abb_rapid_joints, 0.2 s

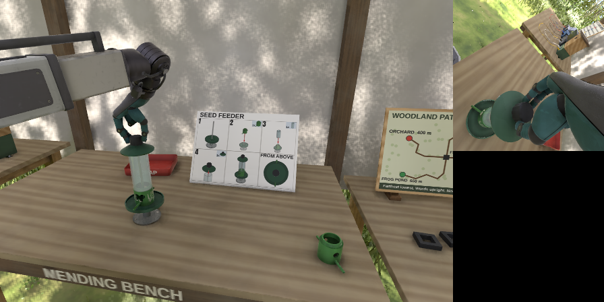R joints 48 97 113 32 -101 -111, 493 -364 272, 8 -16 -98, 42 90 -11, 32, tips 15 21 122, 23 68 122, 6 67 121, -7 29 64, -17 31 56. Torso joints 695. Base. Camera -261 -473 507, 91 -20 -36, -21 -98 -1
MoveAbsJ [48.0,96.7,113.0,31.6,-101.2,-110.8], vmax, fine, tool0;
g_MoveTo 31.7;
Set_thumb [14.8,21.1,122.2];
Set_index [23.4,68.5,122.4];
Set_middle [6.0,66.9,121.4];
Set_ring [-7.5,28.8,64.5];
Set_little [-16.7,30.5,56.3];
Set_torso [694.5];
Set_base [0.0,0.0,0.0];

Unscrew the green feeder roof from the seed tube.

MoveAbsJ [48.2,97.1,78.9,30.9,-89.9,-91.7], vmax, fine, tool0;
g_MoveTo 41.0;
Set_thumb [15.3,16.4,121.1];
Set_index [23.4,75.1,122.4];
Set_middle [6.0,73.9,121.8];
Set_ring [-8.0,28.8,67.0];
Set_little [-16.7,30.5,60.3];
Set_base [-0.1,-0.1,0.0];
